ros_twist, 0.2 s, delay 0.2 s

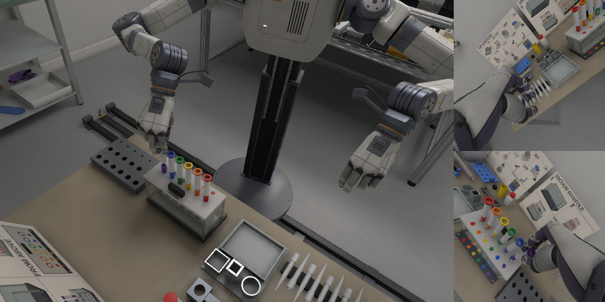R 595 -164 1018, 0 0 -100, 99 15 0, 6, tips 15 35 124, 24 54 126, 6 57 126, -10 43 56, -22 42 51. L 519 300 1043, 0 0 -100, -94 35 0, 16, tips 15 -31 124, 24 -62 125, 7 -63 125, -10 -40 66, -21 -39 59. Camera 1085 157 1593, -68 -20 -71, -37 92 9

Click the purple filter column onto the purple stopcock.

right_twist: {linear: {x: 0.007, y: 0.005, z: -0.007}, angular: {x: -0.19, y: 0.05, z: -0.02}}
right_gripper: {position: 0.000}
right_thumb: {thumb_x: 0.000, thumb_y: 0.000, thumb_z: 0.000}
right_index: {index_x: 0.000, index_y: 0.000, index_z: 0.000}
right_middle: {middle_x: 0.000, middle_y: 0.000, middle_z: 0.000}
right_ring: {ring_x: 0.000, ring_y: 0.000, ring_z: 0.000}
right_little: {little_x: 0.000, little_y: 0.000, little_z: 0.000}
left_twist: {linear: {x: 0.000, y: 0.000, z: 0.000}, angular: {x: 0.00, y: 0.00, z: 0.00}}
left_gripper: {position: 0.016}
left_thumb: {thumb_x: 0.000, thumb_y: 0.000, thumb_z: 0.000}
left_index: {index_x: 0.000, index_y: 0.000, index_z: 0.000}
left_middle: {middle_x: 0.000, middle_y: 0.000, middle_z: 0.000}
left_ring: {ring_x: 0.000, ring_y: 0.000, ring_z: 0.000}
left_little: {little_x: 0.000, little_y: 0.000, little_z: 0.000}
